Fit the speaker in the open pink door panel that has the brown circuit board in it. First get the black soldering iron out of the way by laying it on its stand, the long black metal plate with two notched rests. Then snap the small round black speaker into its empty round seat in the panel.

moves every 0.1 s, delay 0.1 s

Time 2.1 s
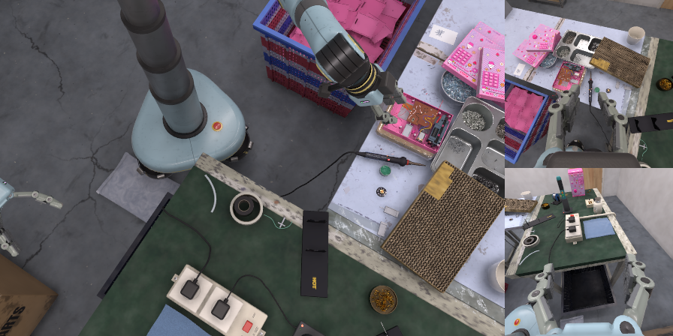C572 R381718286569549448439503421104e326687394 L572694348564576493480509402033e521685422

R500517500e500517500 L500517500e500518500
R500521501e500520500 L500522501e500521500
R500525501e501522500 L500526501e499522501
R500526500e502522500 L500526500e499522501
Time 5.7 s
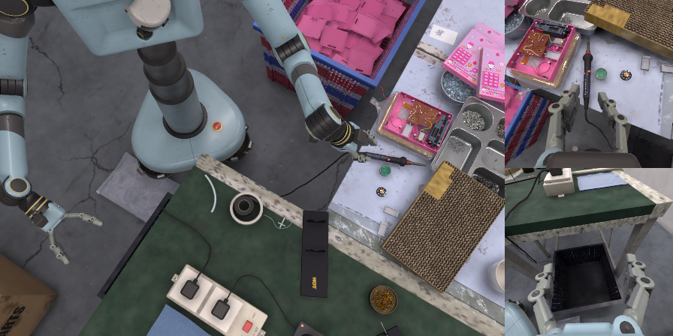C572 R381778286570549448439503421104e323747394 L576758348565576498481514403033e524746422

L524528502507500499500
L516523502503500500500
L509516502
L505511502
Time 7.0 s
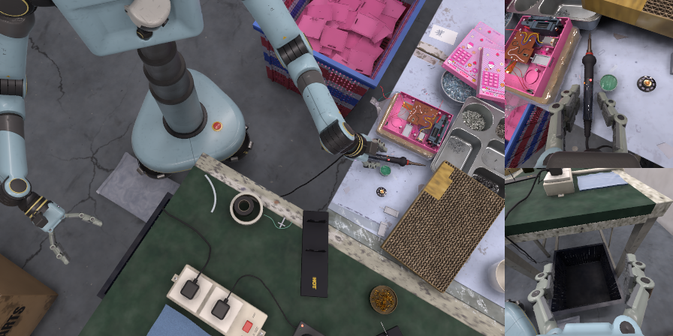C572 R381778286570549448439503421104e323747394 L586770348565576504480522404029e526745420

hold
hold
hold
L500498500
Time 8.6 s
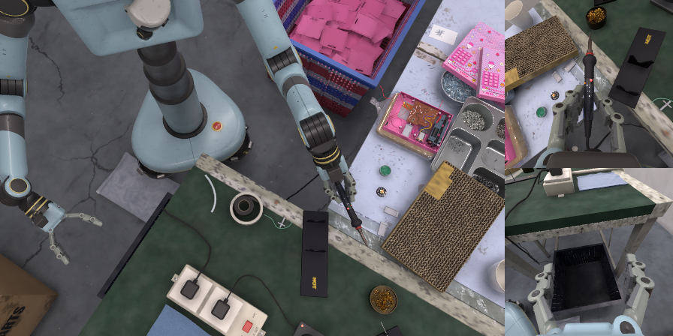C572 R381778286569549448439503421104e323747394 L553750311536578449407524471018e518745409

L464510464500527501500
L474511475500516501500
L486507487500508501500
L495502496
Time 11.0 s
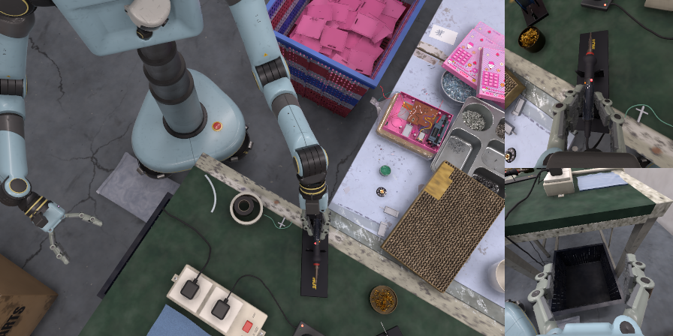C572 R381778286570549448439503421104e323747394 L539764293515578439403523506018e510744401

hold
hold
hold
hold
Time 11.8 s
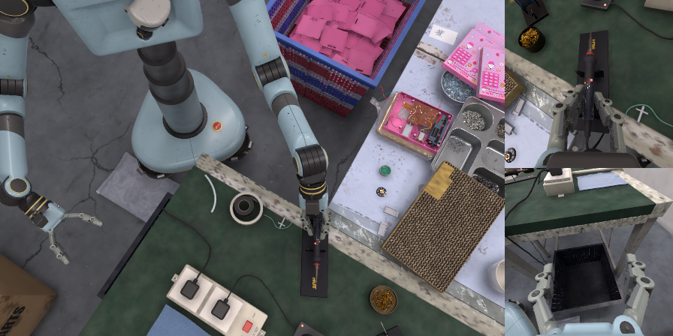C572 R381778286570549448439503421104e323747394 L539764293514578439403522506018e510744401

hold
L500502500
L500501500500500500515
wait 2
L500499500
L500497501
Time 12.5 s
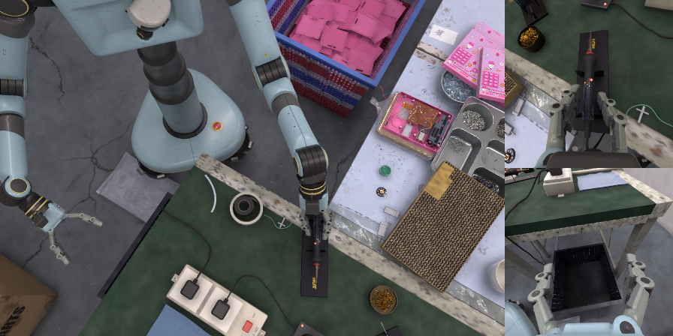C572 R381778286570549448439503421104e323747394 L539765293514578439403523506033e510745401

L499487503
L501476507500498501500
L511468513497488508500
L524468519494477516490
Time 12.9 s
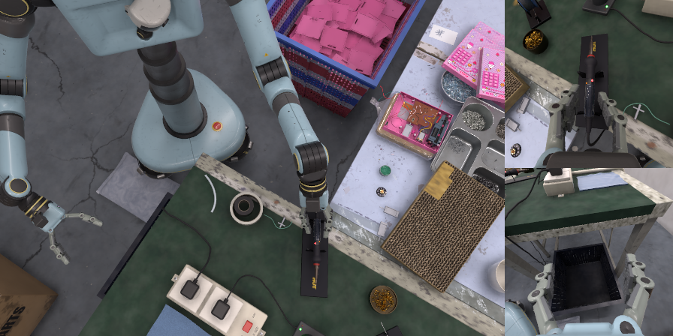C572 R381778286570549448439503421104e323747394 L539759294515578439403522505033e511744401

L537478523494467523500
L545490524497460527500
L548500524502457529500
L548505523506458528500
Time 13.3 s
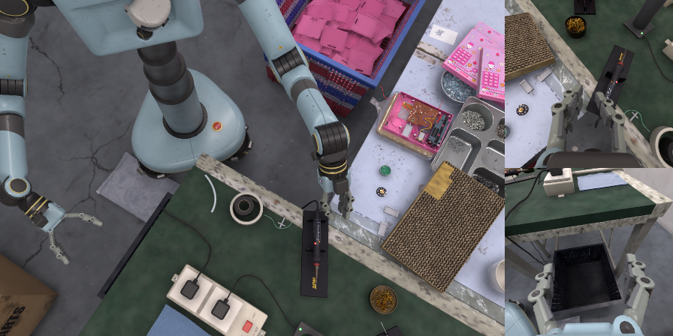C572 R381778286570549448439503421104e323747394 L555750305518581444413486453023e527738407

L546510523512458527500
L543512523517459525500
L539514522519461521500
L536516521519464517500
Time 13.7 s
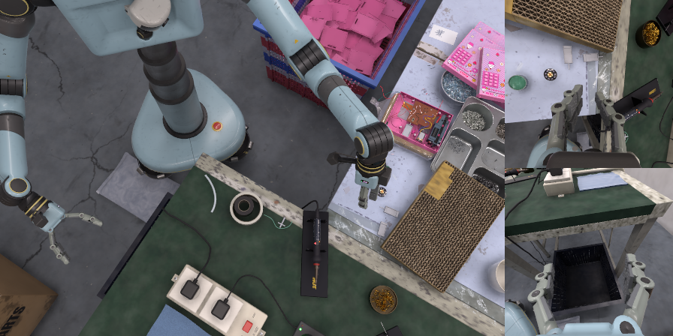C572 R381778286569549448439503421104e323747394 L572755313511594467458474413023e535728401

L531517518517468512500
L525517515514473507500
L515512510509483503500
L506505505504493500500
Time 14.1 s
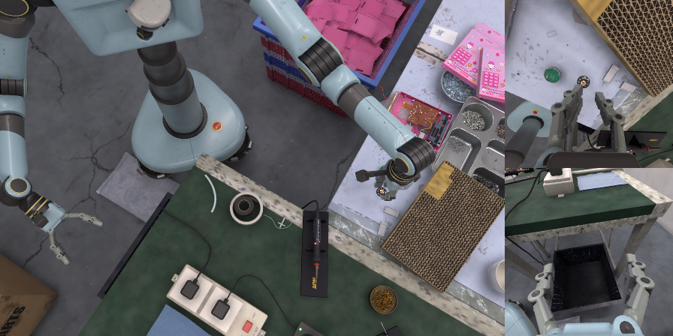C572 R381778286569549448439503421104e323747394 L586762321500600494508494401023e538710388

hold
hold
hold
hold
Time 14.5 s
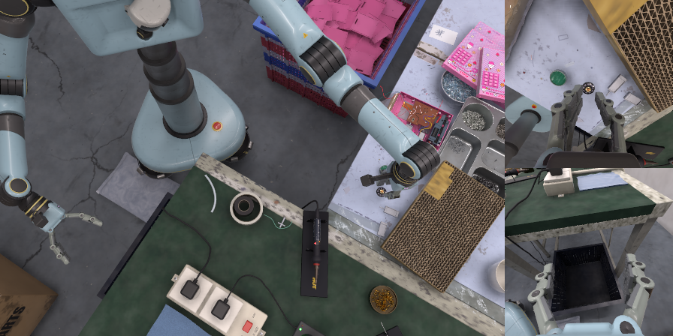C572 R381778286570549448439503421104e323747394 L588763322500600498514498401023e538707386

L499508500
L498516500
L498516500
L499512500
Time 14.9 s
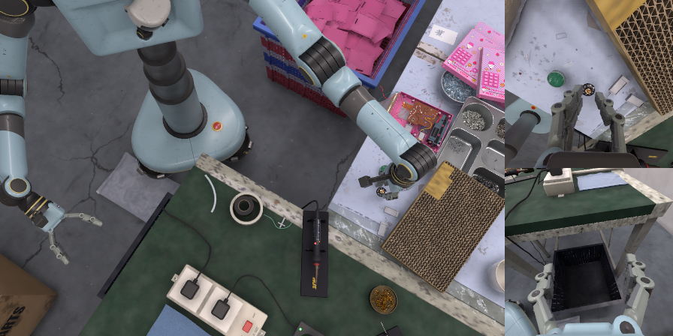C572 R381778286569549448439503421104e323747394 L587767322500600498514498401023e538707386

L499509501
L500507500
L500503500
hold
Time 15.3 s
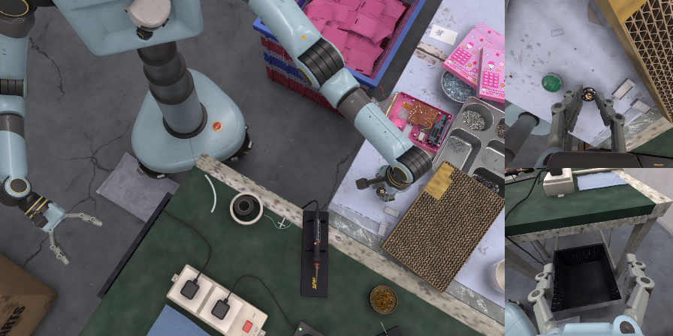C572 R381778286570549448439503421104e323747394 L587771321500600498514498401023e537707385

hold
hold
L500500501
hold
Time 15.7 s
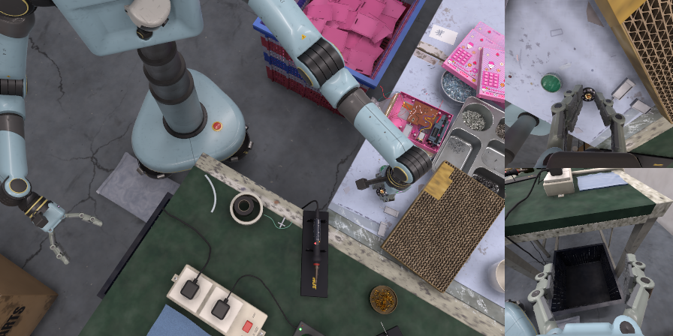C572 R381778286570549448439503421104e323747394 L587771322500600497514497401023e537708385

L500500500500500500490
L500500500500500500490
L500500501500500500479
hold
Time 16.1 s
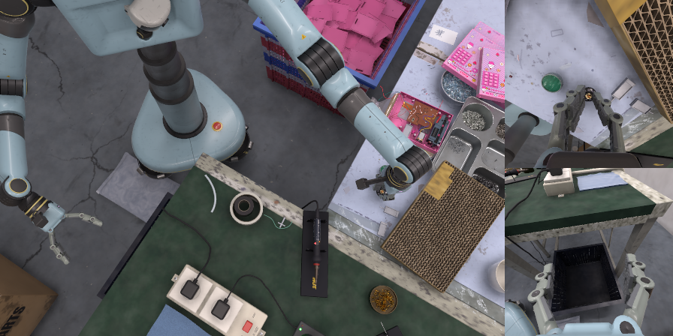C572 R381778286570549448439503421104e323747394 L587771322500600497514497401014e537708385

hold
hold
L500499500
L500490501
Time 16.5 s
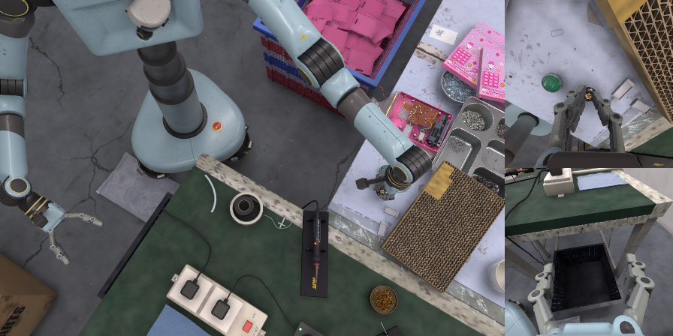C572 R381778286570549448439503421104e323747394 L587771322500600497514497401013e537708386

L501478504500499500500
L505468514498492498500
L509465525496485496500
L512472533492480493500
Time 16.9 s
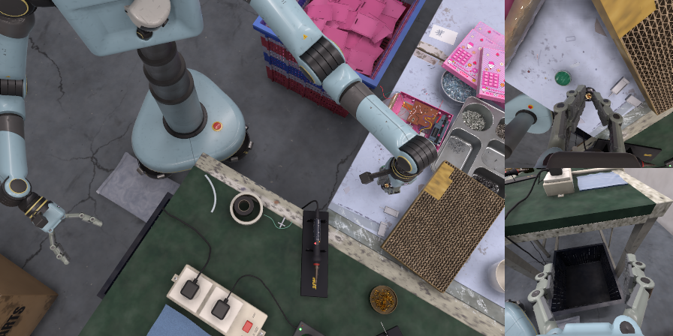C572 R381778286570549448439503421104e323747394 L589759327505600494525493403013e541716395

L513482537487476490500
L513490542487473491500
L513496550492469499500
L515500557498467509500
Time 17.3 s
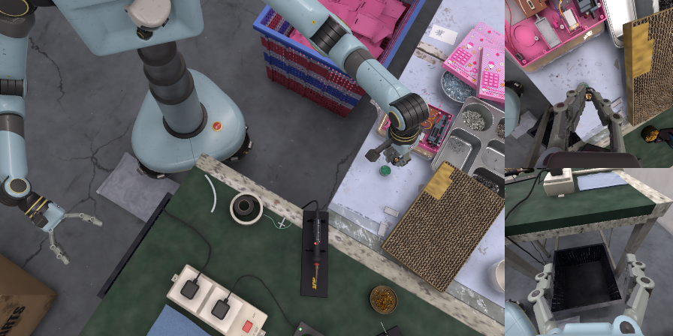C572 R381778286570549448439503421104e323747394 L594754343520597484554476419013e548724417

L516503560505467516500
L514503558508470517500
L511502547506477511500
L509500533504486505500
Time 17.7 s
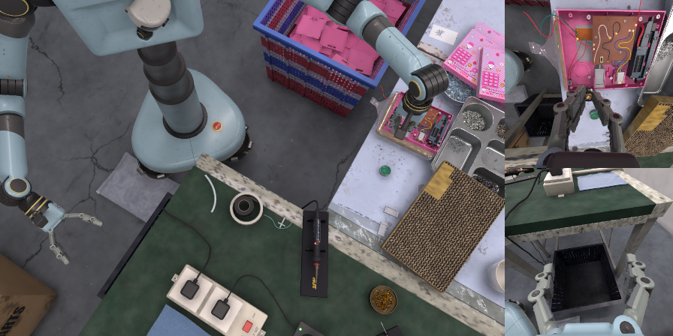C572 R381778286570549448439503421104e323747394 L599756367505600496587494451013e557715436

L505499517502493502500
hold
hold
hold
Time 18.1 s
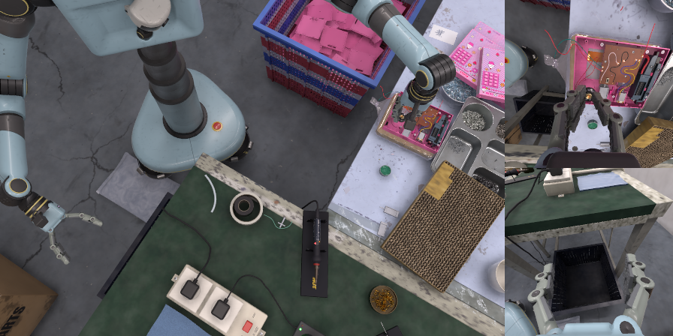C572 R381778286570549448439503421104e323747394 L601756373502600499591498459013e560710442

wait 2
L500507501
L499513501
L499515500
L499513500
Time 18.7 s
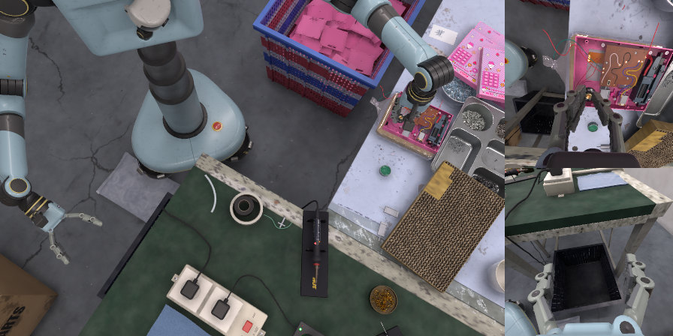C572 R381778286570549448439503421104e323747394 L601760373502600499591498459013e559712442

L500508500
hold
hold
hold
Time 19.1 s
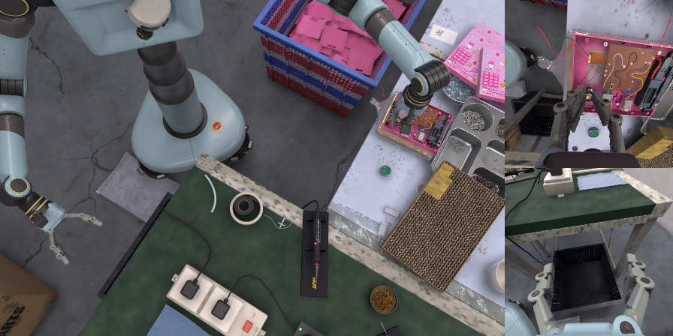C572 R381778286570549448439503421104e323747394 L601763373502600499591498459013e559713441

hold
L500502500
L500503500
L500504500
L500503500
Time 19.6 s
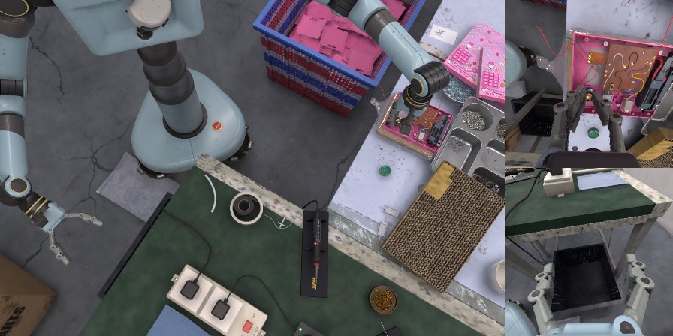C572 R381778286570549448439503421104e323747394 L601763373502600499591498459013e558714441

L499502500
hold
hold
hold
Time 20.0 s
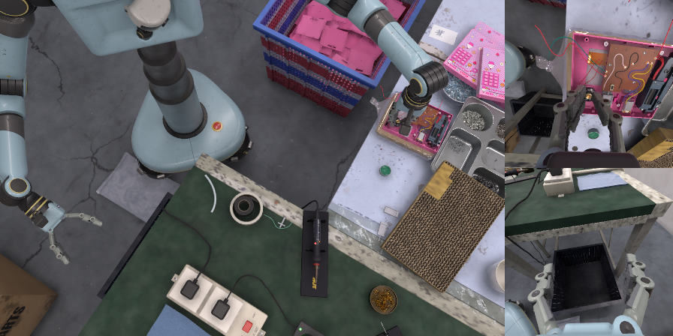C572 R381778286570549448439503421104e323747394 L601764373502600499591497459013e558714441

hold
hold
L500500500
L500498500
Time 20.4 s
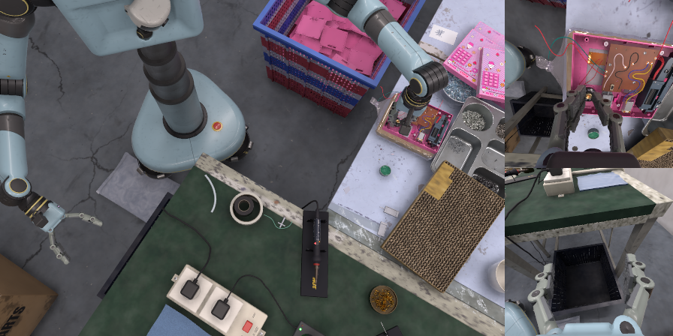C572 R381778286570549448439503421104e323747394 L601764373502600499591497459013e558714441

L500498500500497500500
L499498500500495500500
L499500500500496500500
L500501500
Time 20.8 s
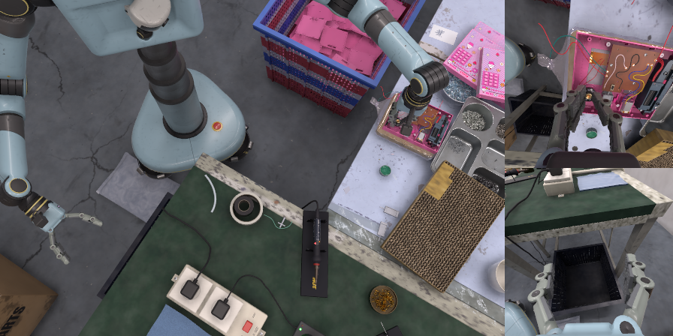C572 R381778286570549448439503421104e323747394 L601763373502600499593498464013e558714441

L500502500
L500502500
hold
L500502501500500500510
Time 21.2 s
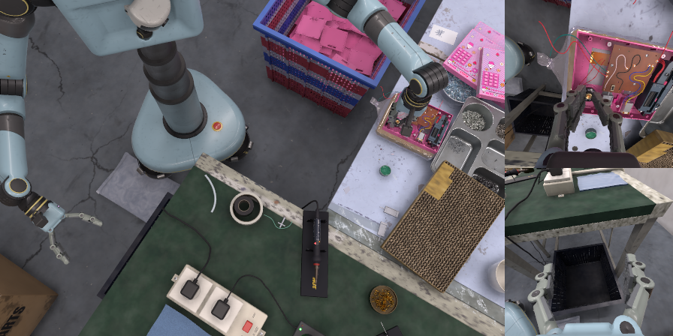C572 R381778286570549448439503421104e323747394 L601764373502600499593498464013e558714441

L500502501500500500505
hold
hold
hold
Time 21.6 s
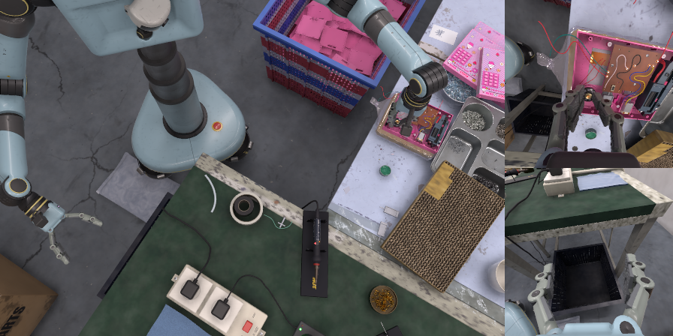C572 R381778286570549448439503421104e323747394 L601764373503600499593497464017e558714441

hold
L500502500
L500503500
L500504501
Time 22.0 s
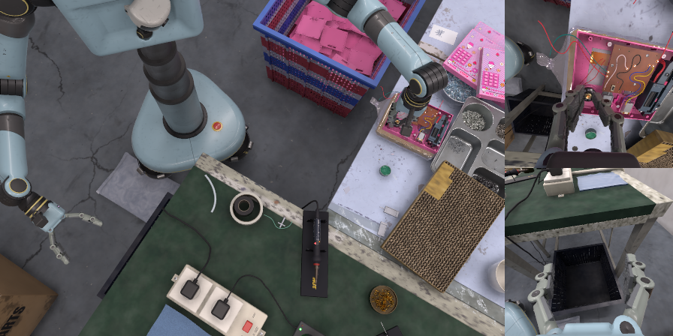C572 R381778286570549448439503421104e323747394 L601764373503600499593497464017e558714441

hold
hold
hold
hold
hold
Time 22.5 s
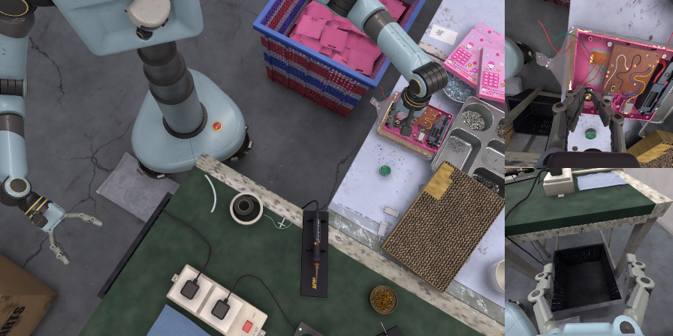C572 R381778286570549448439503421104e323747394 L601764373503600499593497464017e558714441

L499501501
L499499501
L500499501
hold
hold
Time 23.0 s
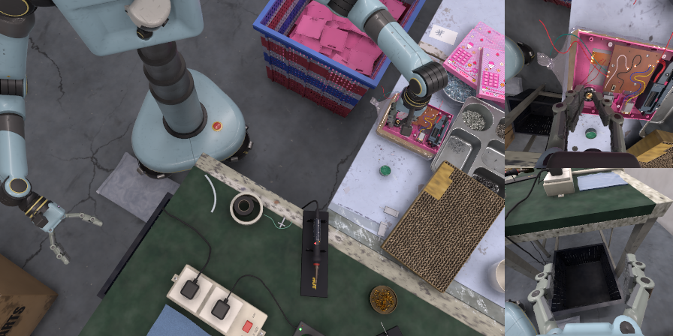C572 R381778286570549448439503421104e323747394 L601764373502600499593497464018e558714441

hold
L500499500500500500482
hold
hold
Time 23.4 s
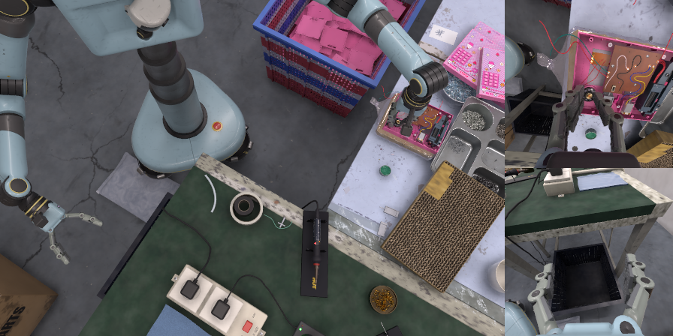C572 R381778286570549448439503421104e323747394 L601764373502600499593498464017e558714441

hold
hold
hold
hold
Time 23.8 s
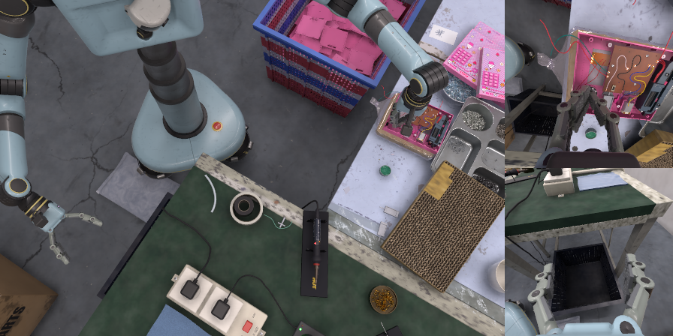C572 R381778286570549448439503421104e323747394 L601764373502600499593498464000e558714441

L500499500
L500498500
L500498500500496500500
L501499501500492500500
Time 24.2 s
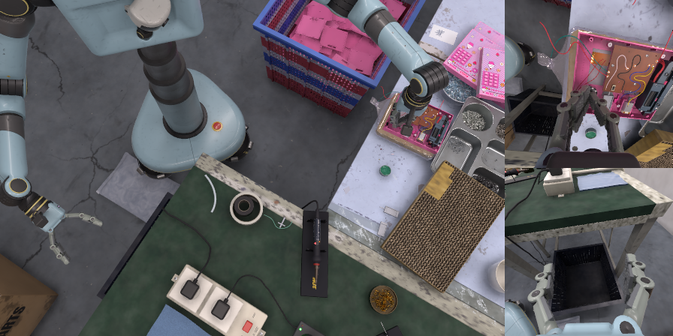C572 R381778286570549448439503421104e323747394 L601763373502600499594498465000e558714441

L501499501500494500500
hold
hold
hold
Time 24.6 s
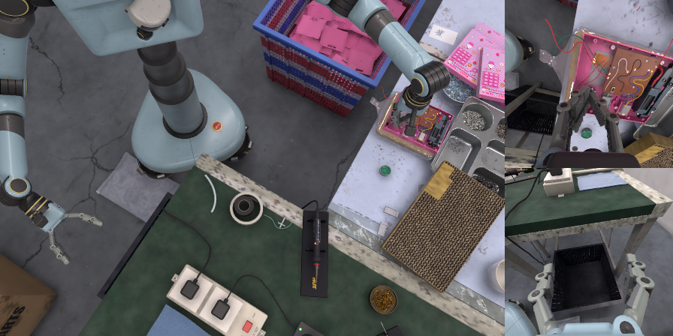C572 R381778286570549448439503421104e323747394 L601763373502600499596498471000e558714441

L499500500
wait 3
L500499501500500500520
hold
hold
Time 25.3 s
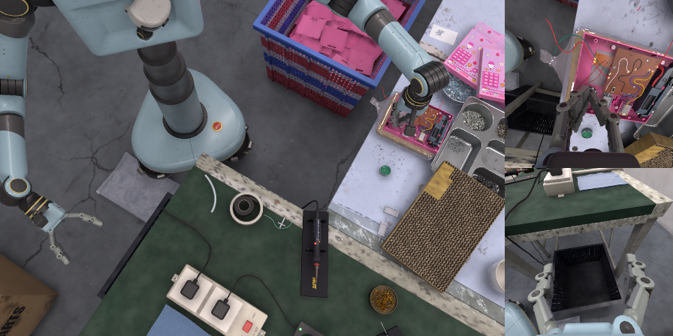C572 R381778286570549448439503421104e323747394 L601763373502600500596498471006e558714441

L500500500
hold
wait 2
L500500499
L500501499
